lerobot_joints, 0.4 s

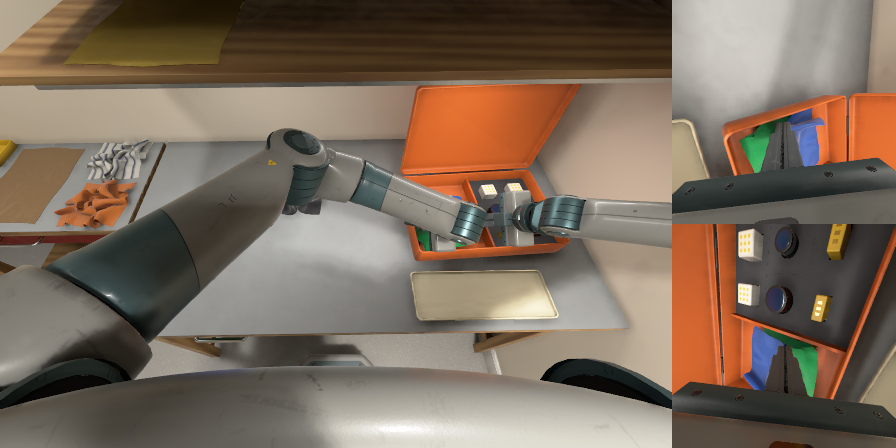R joints 76 71 -119 113 32 -32 -20, 554 -409 857, 50 16 -85, -86 -6 -51, 2. L joints 71 -19 -113 76 44 -79 23, 542 -250 857, 52 0 -86, 85 6 52, 2. Torso joints 826. Base. Head 0 58. Camera 124 -5 1536, 53 0 -85, 0 -100 0
{"right_j1.pos": 76.3, "right_j2.pos": 70.8, "right_j3.pos": -118.7, "right_j4.pos": 112.7, "right_j5.pos": 32.5, "right_j6.pos": -31.7, "right_j7.pos": -19.7, "right_grip.pos": 1, "left_j1.pos": 70.7, "left_j2.pos": -19.4, "left_j3.pos": -112.6, "left_j4.pos": 76.2, "left_j5.pos": 44.1, "left_j6.pos": -79.3, "left_j7.pos": 23.3, "left_grip.pos": 1, "t1.pos": 826.1, "forward.pos": 0.0, "left.pos": 0.0, "turn_left.pos": 0.0, "pan.pos": 0.0, "tilt.pos": 58.1}

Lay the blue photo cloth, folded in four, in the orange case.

{"right_j1.pos": 71.3, "right_j2.pos": 71.6, "right_j3.pos": -116.7, "right_j4.pos": 113.1, "right_j5.pos": 25.1, "right_j6.pos": -30.9, "right_j7.pos": -14.9, "right_grip.pos": 0, "left_j1.pos": 67.5, "left_j2.pos": -19.6, "left_j3.pos": -112.9, "left_j4.pos": 76.4, "left_j5.pos": 40.2, "left_j6.pos": -81.0, "left_j7.pos": 24.4, "left_grip.pos": 1, "t1.pos": 827.4, "forward.pos": 0.0, "left.pos": -0.1, "turn_left.pos": 0.0, "pan.pos": -0.2, "tilt.pos": 58.0}
